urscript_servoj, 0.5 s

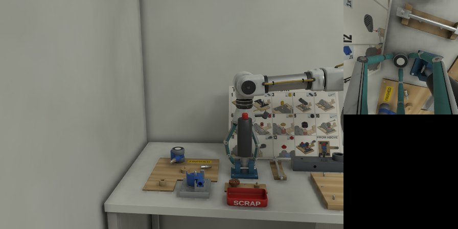R joints 128 84 -120 113 91 -86 -70, 503 -510 797, 0 0 -100, -13 99 0, 53, tips 0 -32 200, 30 17 199, -29 16 199. Torso joints 212. Base. Camera 64 679 1277, 52 -82 -23, -85 -52 -3
servoj([2.2336, 1.4712, -2.1015, 1.9663, 1.5886, -1.5037, -1.2184])
rq_move(177)
set_thumb([0.000, -0.032, 0.200])
set_index([0.030, 0.017, 0.199])
set_middle([-0.029, 0.016, 0.199])
set_torso([0.212])
set_base([0.000, 0.000, 0.0000])

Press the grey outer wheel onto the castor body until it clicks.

rq_move(212)
set_thumb([0.000, -0.012, 0.195])
set_index([0.008, 0.004, 0.194])
set_middle([-0.007, 0.004, 0.193])
